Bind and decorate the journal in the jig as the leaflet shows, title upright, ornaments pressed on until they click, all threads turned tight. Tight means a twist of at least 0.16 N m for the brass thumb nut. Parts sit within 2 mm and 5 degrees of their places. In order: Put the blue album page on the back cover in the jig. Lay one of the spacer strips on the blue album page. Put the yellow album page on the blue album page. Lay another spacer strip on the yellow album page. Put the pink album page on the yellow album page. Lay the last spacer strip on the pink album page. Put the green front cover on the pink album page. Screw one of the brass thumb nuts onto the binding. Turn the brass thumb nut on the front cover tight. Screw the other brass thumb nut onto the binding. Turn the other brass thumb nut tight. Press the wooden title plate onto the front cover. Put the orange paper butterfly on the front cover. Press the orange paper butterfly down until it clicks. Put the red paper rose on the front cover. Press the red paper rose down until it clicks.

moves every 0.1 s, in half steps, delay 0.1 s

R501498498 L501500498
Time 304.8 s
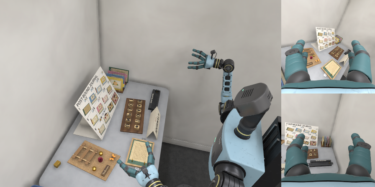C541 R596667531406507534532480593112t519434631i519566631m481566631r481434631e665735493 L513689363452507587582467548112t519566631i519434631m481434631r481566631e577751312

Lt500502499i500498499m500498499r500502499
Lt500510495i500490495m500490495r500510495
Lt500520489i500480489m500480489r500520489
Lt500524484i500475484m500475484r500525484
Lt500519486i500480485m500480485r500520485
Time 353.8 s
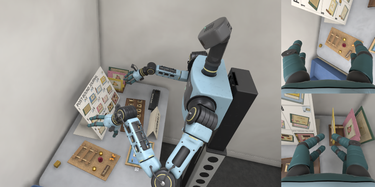C541 R494737556425564518518494598016t519484631i519516631m481516631r481484631e611705534 L471711413447579529584552513112t519571628i519428628m481429628r481572628e544694340

L451624488566428489500
L455634490564432488500
L459640491560440488500
L466638492554446490500
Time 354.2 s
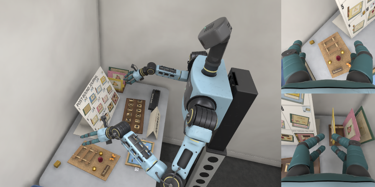C541 R494737556425564518518494598016t519484631i519516631m481516631r481484631e611705534 L461730411438571534569529566112t519571628i519428628m481429628r481572628e555706348

L474624492543456492500
L482604495531468494500
L492576498518482497500
L498550499
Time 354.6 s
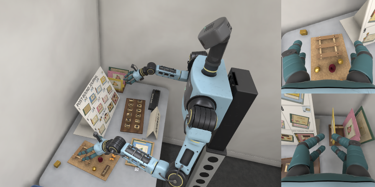C541 R494737556425564518518494598016t519484631i519516631m481516631r481484631e611705534 L455752410433565535549503587112t519571628i519428628m481429628r481572628e561712358

hold
L503510499500498500500
L503502499
hold
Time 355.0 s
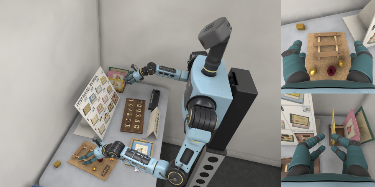C541 R494737556425564518518494598016t519484631i519516631m481516631r481484631e611705534 L454758410432564535546500589112t519571628i519428628m481429628r481572628e562713361

hold
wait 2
L500504500
L498508503500498500500
L494518506500494500500
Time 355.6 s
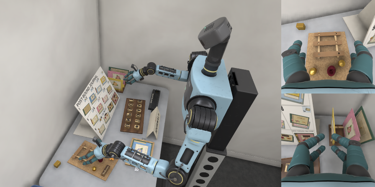C541 R494737556425564518518494598016t519484631i519516631m481516631r481484631e611705534 L454758410432564535545500589112t519571628i519428628m481429628r481572628e562714361

L493524508500492500500
L492530507500490500500
L494530506500492500500e493504521
L497526505
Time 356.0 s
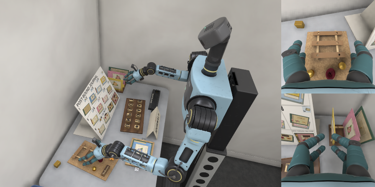C541 R494737556425564518518494598016t519484631i519516631m481516631r481484631e611705534 L453762411430564532542500591112t519571628i519428628m481429628r481572628e561715366

L499524502
L501518498
L501512498
L503506499
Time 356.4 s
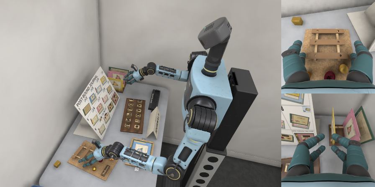C541 R494737556425564518518494598016t519484631i519516631m481516631r481484631e611705534 L452767412430564530540500592112t519571628i519428628m481429628r481572628e560715367

hold
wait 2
Lm500504502r500496502
Lm500505502r500495502
hold
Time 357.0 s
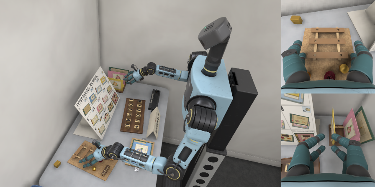C541 R494737556425564518518494598016t519484631i519516631m481516631r481484631e611705534 L452768412430564530540500592112t519571628i519428628m481429628r481571628e560715368

Lr500497501
Lm500502500r500497501
Lm500502500r500497501
Lm500502500
Lm500503501r500498500
Lm500504501r500498500
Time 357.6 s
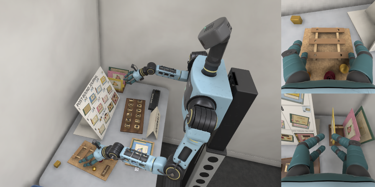C541 R494737556425564518518494598016t519484631i519516631m481516631r481484631e611705534 L452768412430564530540500592112t519571628i519428628m481435630r481565630e560715368

Lm500505502
Lr500497501
Lr500496501
Lr500495501
L501498498
L501494498m500504501
L501486498
L501474498
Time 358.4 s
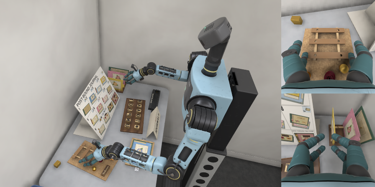C541 R494737556425564518518494598016t519484631i519516631m481516631r481484631e611705534 L452767412430564530540500592112t519571628i519428628m481436631r481564630e560715368

L504462498499500502500
L513452498494500503500
L529444498488502505500
L557442498475506507500
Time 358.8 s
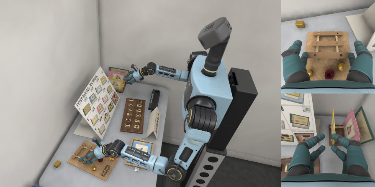C541 R494737556425564518518494598016t519484631i519516631m481516631r481484631e611705534 L453761412429564529540502592112t519571628i519428628m481436630r481565629e562715367

L585442496466512508500
L612448493458522508500e580492453
L629456491457532508500e579478430
L638468489461546501500
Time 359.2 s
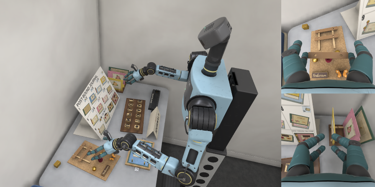C541 R494737556425564518518494598016t519484631i519516631m481516631r481484631e611705534 L468751411428566522547522585112t519571628i519428628m481436630r481565629e573715363

L638478489470556492500
L630488489481564485500
L618498491491570479500
L603504492502574476500
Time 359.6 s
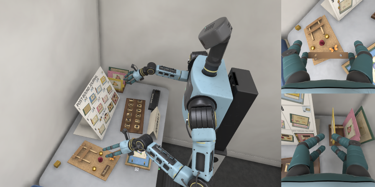C541 R494737556425564518518494598016t519484631i519516631m481516631r481484631e611705534 L492747409440573532572533561112t519571628i519428628m481436630r481565629e583707345

L592510492510574474500
L583514492518572473500
L575518490522568473500
L566522485525564473500
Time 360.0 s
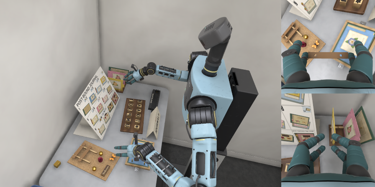C541 R494737556425564518518494598016t519484631i519516631m481516631r481484631e611705534 L508750409470577556595518525112t519571628i519428628m481436630r481565629e575689325

L559526485526560475500
L550528489528554479500
L541530493525544484500
L530532496518530489500
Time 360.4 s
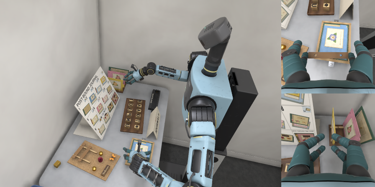C541 R494737556425564518518494598016t519484631i519516631m481516631r481484631e611705534 L519754408504570572600503492112t519571628i519428628m481436630r481565629e567680320

L519534499511518493500
L509530500
L504522500
L503512499
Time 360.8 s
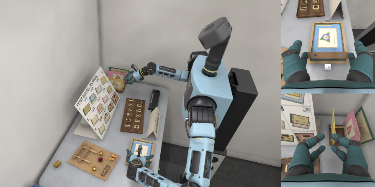C541 R494737556425564518518494598016t519484631i519516631m481516631r481484631e611705534 L522760408515564575598500481112t519571628i519428628m481436630r481565629e567687324

hold
L501502498
hold
hold
hold
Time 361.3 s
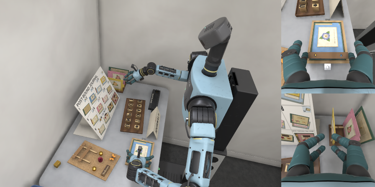C541 R494737556425564518518494598016t519484631i519516631m481516631r481484631e611705534 L522761407515564575598500481112t519571628i519428628m481436630r481565629e567688325

hold
L502500501
hold
L502500501
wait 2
L503502502499500502500
L502504504
hold
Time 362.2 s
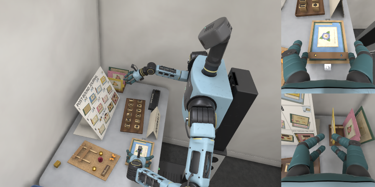C541 R494737556425564518518494598016t519484631i519516631m481516631r481484631e611705534 L522761408514565575598500481112t519571628i519428628m481436630r481565629e567688325

L501504503
L500506500
L503510499
L503512499
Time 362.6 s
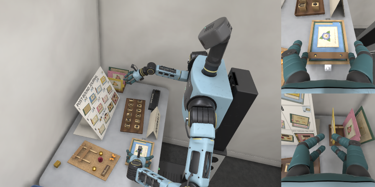C541 R494737556425564518518494598016t519484631i519516631m481516631r481484631e611705534 L522762408514565575598500481112t519571628i519428628m481436630r481565629e567689326

L503510499
L502508501
L501504503
L499502502
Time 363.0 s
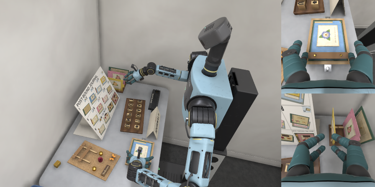C541 R494737556425564518518494598016t519484631i519516631m481516631r481484631e611705534 L522764408514565575598500481112t519571628i519428628m481436630r481564629e567690326

L498502499
L500502496
hold
L505500499
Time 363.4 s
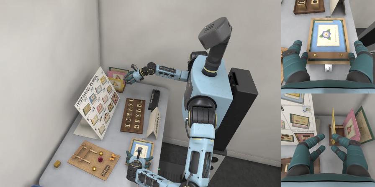C541 R494737556425564518518494598016t519484631i519516631m481516631r481484631e611705534 L522764408514565575598500481112t519571628i519428628m481436630r481565629e567691327

L506500501
L505500503
L502500504
L499500502
